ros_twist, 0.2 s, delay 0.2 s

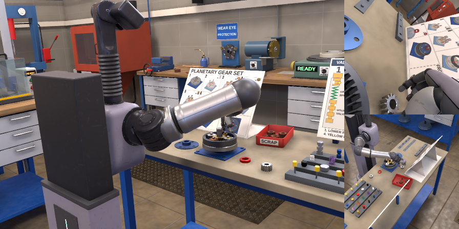R 533 -105 836, 0 0 -100, 52 86 0, 28, tips 13 11 105, 12 68 106, 5 36 62, -8 34 55. Base. Camera -599 -863 1268, 71 66 -24, 67 -74 -6

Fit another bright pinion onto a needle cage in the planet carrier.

twist: {linear: {x: 0.003, y: -0.002, z: -0.003}, angular: {x: 0.00, y: 0.00, z: 0.00}}
gripper: {position: 0.028}
thumb: {thumb_x: 0.000, thumb_y: 0.000, thumb_z: 0.000}
index: {index_x: 0.000, index_y: 0.000, index_z: 0.000}
middle: {middle_x: 0.000, middle_y: 0.000, middle_z: 0.000}
ring: {ring_x: 0.000, ring_y: 0.000, ring_z: 0.000}
cmd_vel: {linear: {x: 0.000, y: 0.000}, angular: {z: 0.00}}
